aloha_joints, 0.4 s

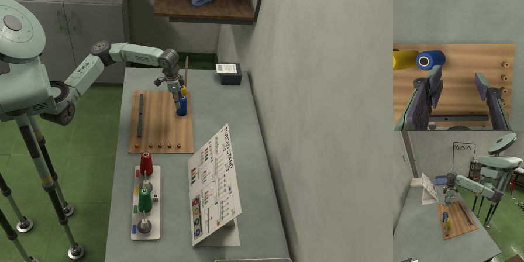R joints -47 98 71 100 85 97 146, 759 -48 965, 19 -8 -98, -36 -93 1, 56. Torso joints 615. Base. Camera 230 -1210 2187, 33 58 -74, 91 -41 8
[-0.819, 1.713, 1.244, 1.742, 1.479, 1.691, 2.555, 0.47, 0.615, 0.000, 0.000, 0.000]

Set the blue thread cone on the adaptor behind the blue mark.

[-0.824, 1.701, 1.273, 1.566, 1.521, 1.674, 2.742, 0.47, 0.615, 0.000, 0.000, 0.000]
